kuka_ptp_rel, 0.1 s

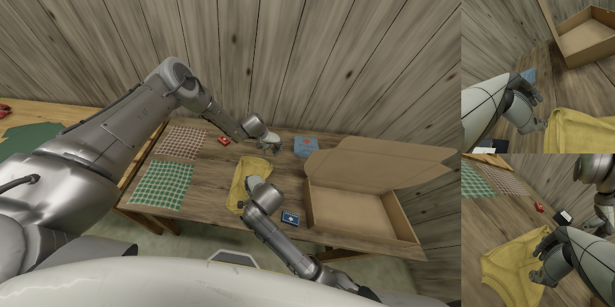R joints 4 14 -53 124 -13 -87 40, 426 -29 85, 0 0 -100, 96 27 0, 30, tips 15 27 134, 25 74 136, 6 74 135, -12 75 131. L joints 91 17 -129 75 23 4 85, 643 -113 114, 0 -1 -100, -36 93 -1, 37, tips 14 -24 134, 25 -78 135, 6 -77 136, -12 -78 132. Torso joints 842. Base. Head 9 52. Camera 128 15 734, 61 9 -78, 15 -99 0

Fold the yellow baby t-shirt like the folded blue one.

R: PTP_REL {A1 0.08, A2 -0.18, A3 -0.16, A4 -0.10, A5 -0.20, A6 -0.17, A7 0.03}
R: GRIP(30.4)
L: PTP_REL {A1 -0.10, A2 0.33, A3 0.22, A4 0.30, A5 -0.20, A6 -0.13, A7 -0.12}
L: GRIP(36.8)
